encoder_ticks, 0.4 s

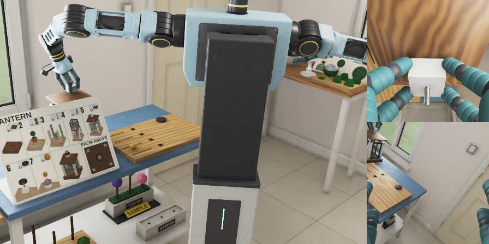R joints 27 79 -36 85 -14 70 147, 490 -312 447, 30 95 -13, 88 -22 43, 112, tips 19 -66 131, 19 66 131, -19 66 131, -19 -66 131. L joints 49 99 -78 70 -52 62 4, 345 626 263, 25 -24 -94, 71 71 0, 29, tips 19 22 130, 19 -24 131, -19 -24 131, -19 22 131. Torso joints 839. Base. Camera -1341 139 879, 91 1 -41, 3 -100 5
2358,2946,1639,3015,1894,2845,3724,112,19,-66,131,19,66,131,-19,66,131,-19,-66,131,2605,3170,1160,2849,1461,2752,2092,29,19,22,130,19,-24,131,-19,-24,131,-19,22,131,839,0,0,2048

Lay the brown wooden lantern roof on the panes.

2358,2946,1639,3014,1894,2846,3724,112,19,-66,131,19,66,131,-19,66,131,-19,-66,131,2603,3169,1159,2851,1460,2750,2089,15,18,2,122,19,8,116,-19,8,116,-19,-8,116,839,0,0,2048
